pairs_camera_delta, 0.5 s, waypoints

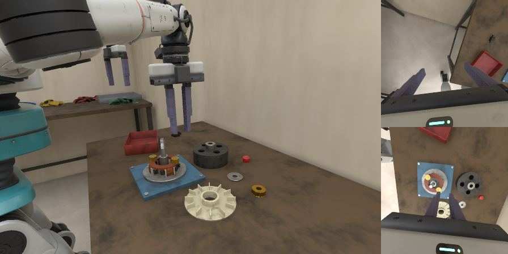R -26 2 522, 5 95 30, 90 -17 39, 28. L -349 -214 947, 5 96 29, 78 14 -61, 128. Base. Camera 292, -5 -96 -29

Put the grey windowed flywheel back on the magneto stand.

R: position x=+88 y=+21 z=+86 rotation rx=-0.2 ry=-0.1 rz=+0.3 grip=+18 | L: position x=+0 y=+0 z=+0 | base forward=+0 left=+0 turn_left=+0.0
